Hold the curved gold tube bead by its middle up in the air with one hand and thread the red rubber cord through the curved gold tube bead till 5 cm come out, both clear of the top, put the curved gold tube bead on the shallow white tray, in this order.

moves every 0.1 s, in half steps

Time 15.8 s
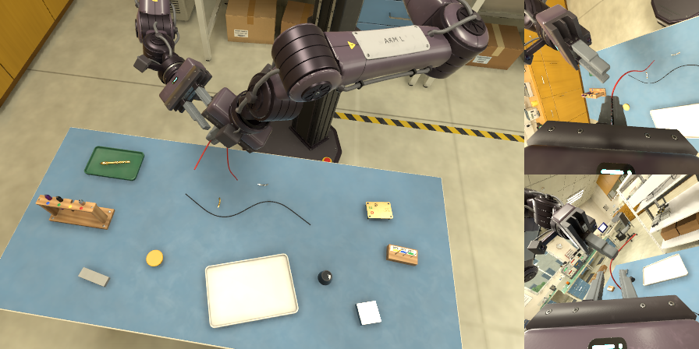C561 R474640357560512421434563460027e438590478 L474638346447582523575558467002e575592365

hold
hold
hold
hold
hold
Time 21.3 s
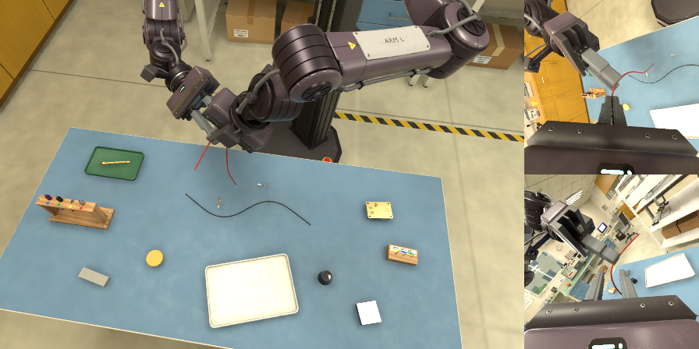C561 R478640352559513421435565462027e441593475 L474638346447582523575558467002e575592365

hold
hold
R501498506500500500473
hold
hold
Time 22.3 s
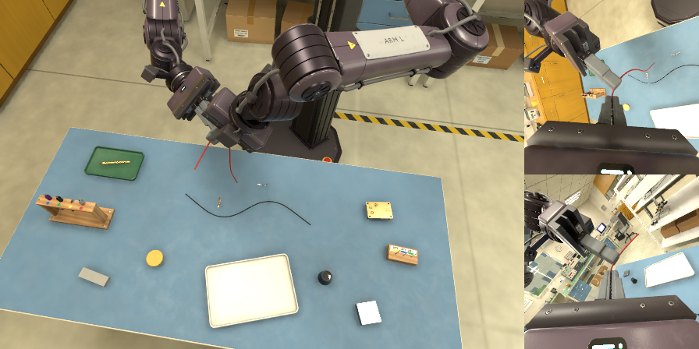C561 R478640352559513420435566463002e441593475 L474638346447582523575558467002e575592365

hold
hold
hold
R503498505
hold
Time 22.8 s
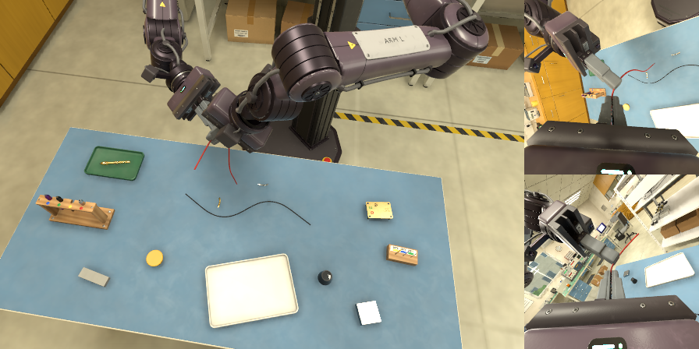C561 R478640352559513420435566463002e441593475 L474638346447582523575558467002e575592365

hold
hold
hold
hold
hold
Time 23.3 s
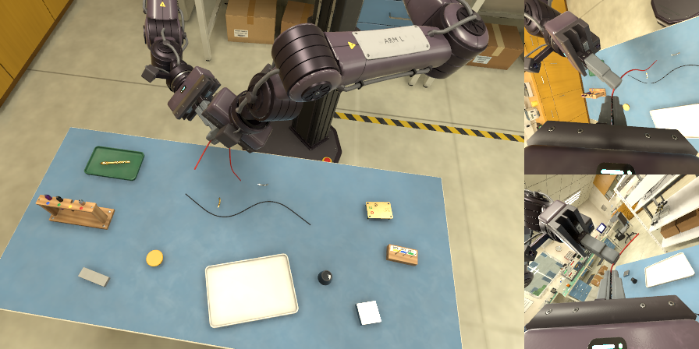C561 R478640352559513420435566463002e441593475 L474638346447582524575558467002e575592365

hold
hold
L502498504500500500528
hold
hold
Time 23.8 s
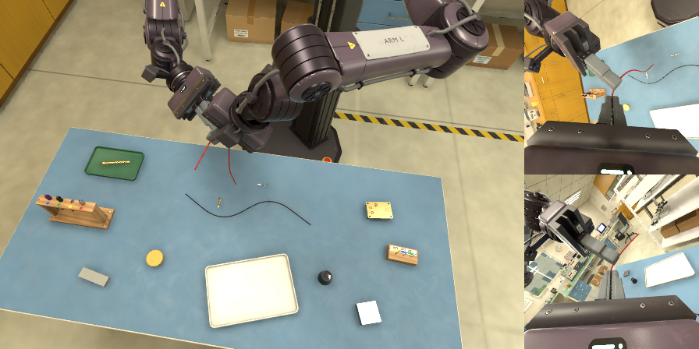C561 R478640352559513420435566463002e441593475 L474638346447582524575558467002e575592365

hold
hold
hold
hold
hold
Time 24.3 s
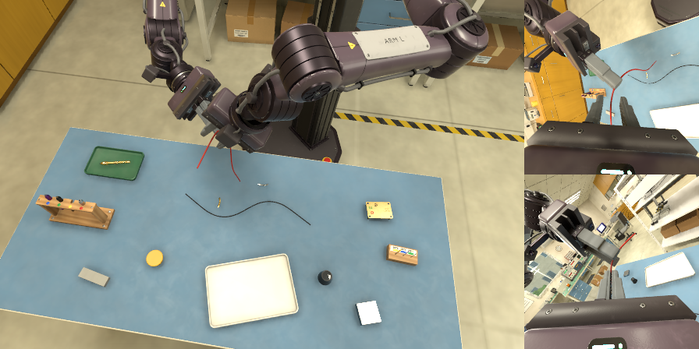C561 R478640352559513420435566463002e441593475 L474638346447582524575558467030e575592365

L500496500
L502482481e485486496
R501496506 L507472463e481470493
R496496520 L513492458e484474494
R489496536 L521526461499500498500e493482499
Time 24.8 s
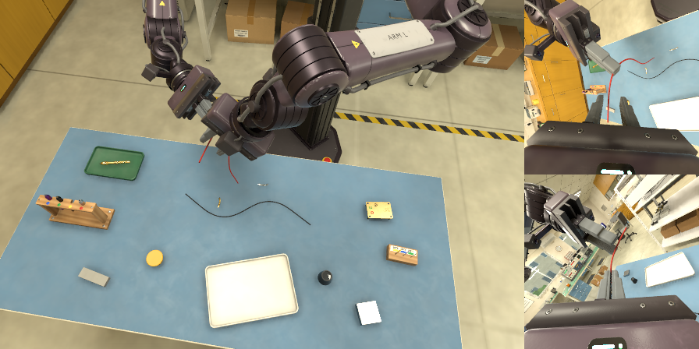C561 R478640353559513420435566463002e440592476 L476635339447582524575558467030e573588364

R481496558503502501500e460484541 L529560455497496495500e491488495
R480494574508504498500e450474557 L535582448497492488500e478502495
R479492581513506498500 L530598457496490482500e466514498
R481494580515506499500e459466562 L521608470494488478500
R482496579515506499500e461472567 L510614489494488478500
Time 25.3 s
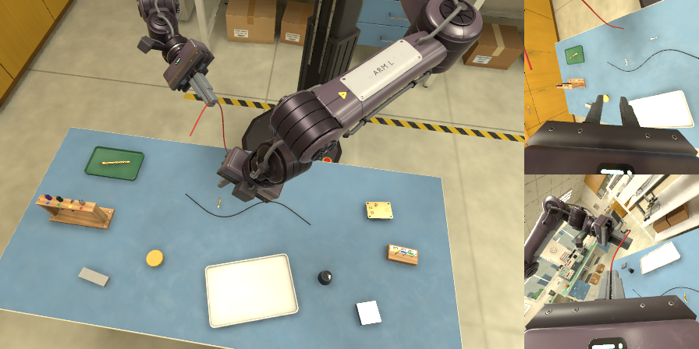C561 R473639372555520419434569472002e427583492 L483659326457588518583547471030e568588363

R485498580514508498500e467476566 L500616504492488479500
R490496580514508498500e472478567 L492614521492486479500
R495498582517506499500e477480568 L485608534494486478500
R498496583517506499500e482482569 L477602544494488478500
R499496582515508499500e485492571 L472600553494488478500
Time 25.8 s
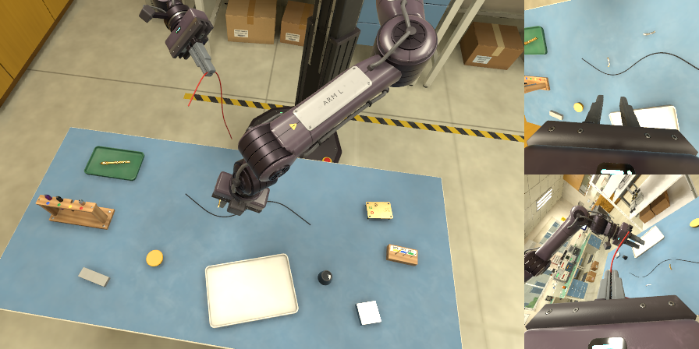C561 R470639393550531419433573488002e419576513 L480690331474596510594528479030e556599365

R506498582515508499500 L470596558494486478500e426552526
R509498580517508499500 L468588559492486479500e422550531
R513500574517508499500 L471580560493488477500
R515498564515506499500e500500555 L472566553494488478500
R512500549514506498500e501508544 L479548543494490483500
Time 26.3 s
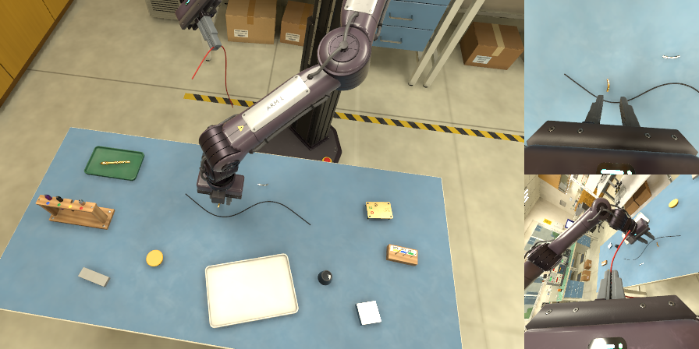C561 R472639413544543421433575504002e418572531 L471714346494600503599506491030e535610374

R508502536514508498500e502496523 L488532530494494487500
R506498517509504500500 L496514515
R504498505 L503502505499498498500
hold
hold
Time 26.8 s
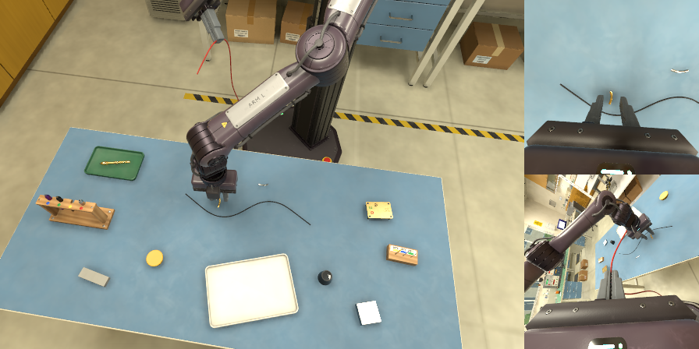C561 R473639418541548423434574511002e418571535 L470718350500600500600500494030e529613378

hold
hold
R503500501 L502498504
L502498504
hold
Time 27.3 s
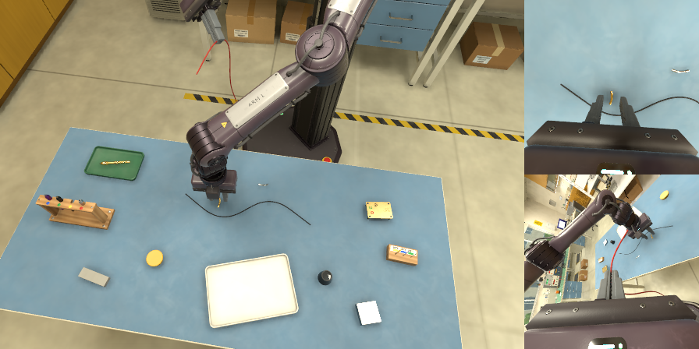C561 R473639418541548423434575511002e418572534 L469718350500600500600500494030e529613378

hold
hold
hold
hold
hold
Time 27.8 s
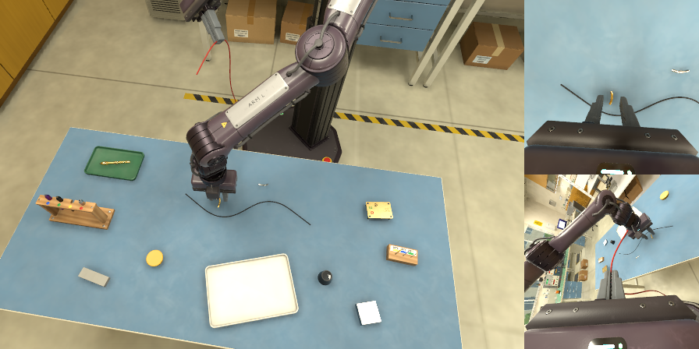C561 R473639418541548423434575511002e418572534 L469718350500600500600500494030e529613378

hold
hold
hold
hold
hold
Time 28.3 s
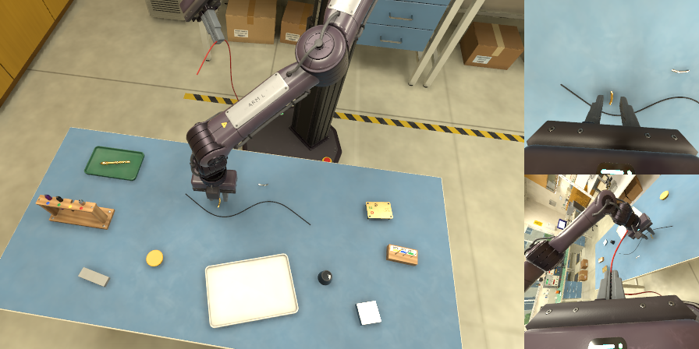C561 R473639418541548423434575511002e418572534 L469718350500600500600500494030e529613378

hold
hold
hold
hold
hold
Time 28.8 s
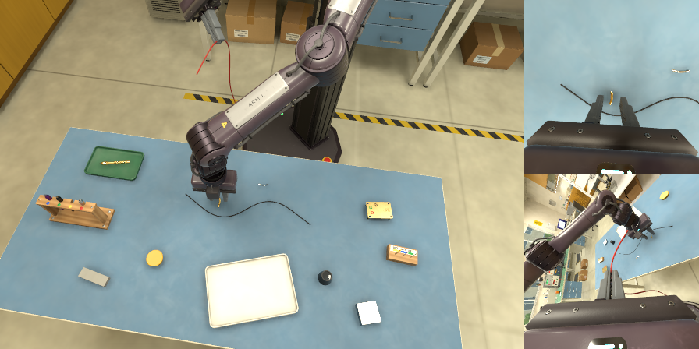C561 R473639418541548423434575511002e418572534 L469718350500600500600500494030e529613378

hold
hold
hold
hold
hold
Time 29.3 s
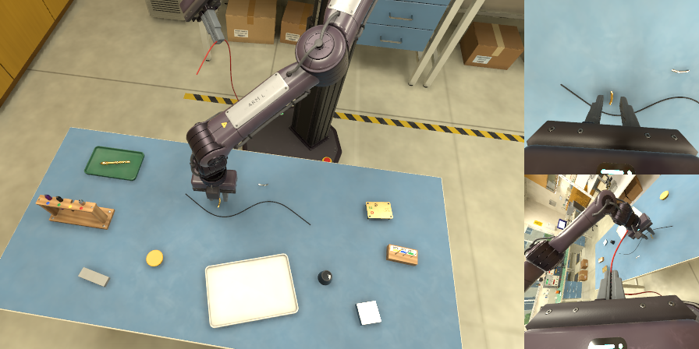C561 R473639418541548423434575511002e418572534 L469718350500600500600500494030e529613378

hold
hold
hold
hold
hold
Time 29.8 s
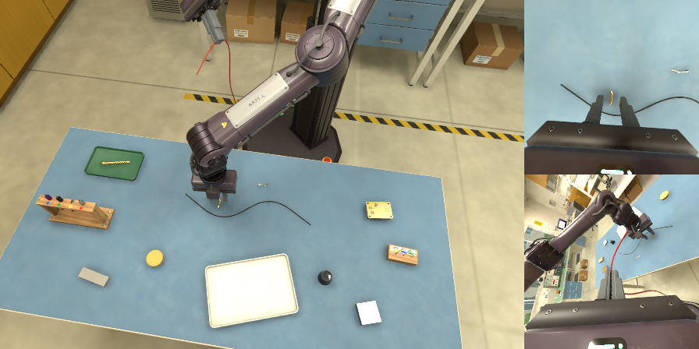C561 R473639418541548423434575511002e418572534 L469718350500600500600500494030e529613378

hold
hold
hold
hold
hold
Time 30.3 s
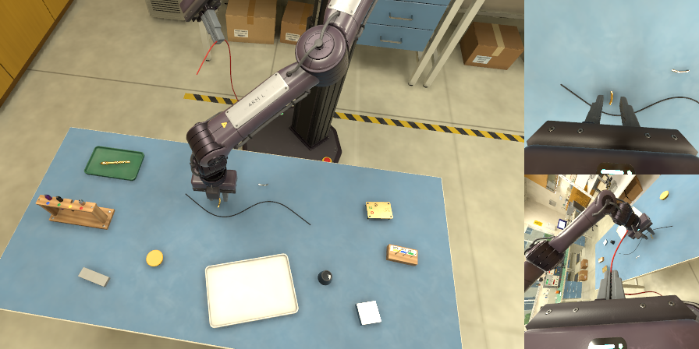C561 R473639418541548423434575511002e418572534 L469718350500600500600500494030e529613378

hold
L502498504500500500496
L503502501
L503506501
L503508501
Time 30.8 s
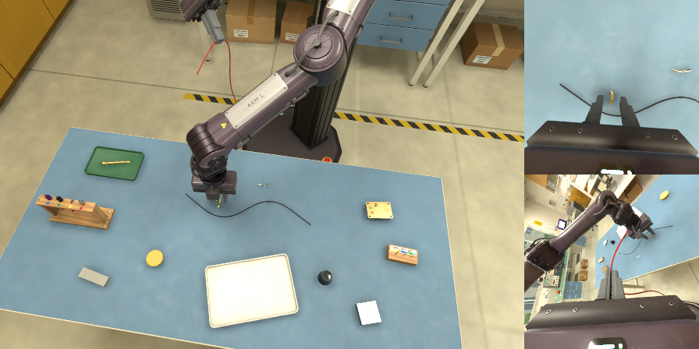C561 R473639418541548423434575511002e418572534 L469719350500600500600500494030e528613379

L503508501500502500500
L504508500500502500496
L503508501
L504508503500500500496
L504508503
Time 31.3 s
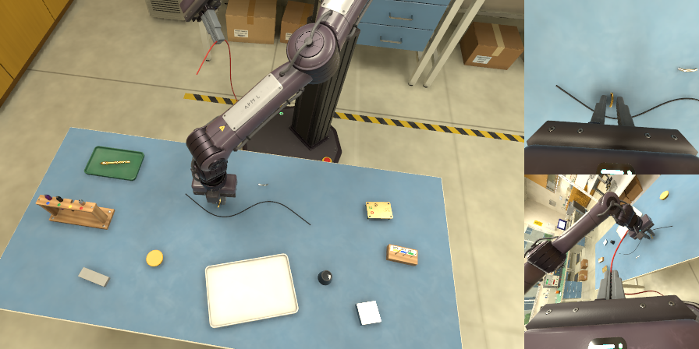C561 R473639418541548423434575511002e418572534 L469722349500600500600500493018e525615381

L504508503
L502508504
L504508503
L504496503
hold
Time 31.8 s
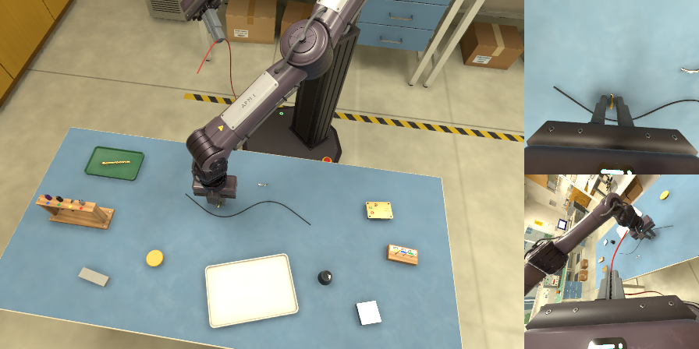C561 R474639418541548423434575511002e418572534 L469724349500600500600500493018e522615384

hold
hold
L504496505
hold
L504496505500500500496
